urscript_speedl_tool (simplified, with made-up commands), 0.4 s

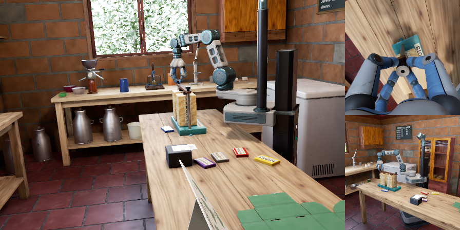R 30 266 2251, 0 100 0, 50 0 -86, 31, tips 0 -25 158, 26 0 157, 0 26 158, -24 0 157. Base. Camera 567, -1 22 97, 100 5 0

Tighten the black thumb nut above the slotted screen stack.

speedl(in_tool([0.000, 0.000, 0.000, 0.00, 0.00, 1.98]), a=5)
rq_move(237)
set_thumb([0.000, 0.020, -0.011])
set_index([-0.029, 0.000, -0.016])
set_middle([0.000, -0.033, -0.017])
set_ring([0.032, 0.000, -0.016])
set_base([0.000, 0.000, 0.000])
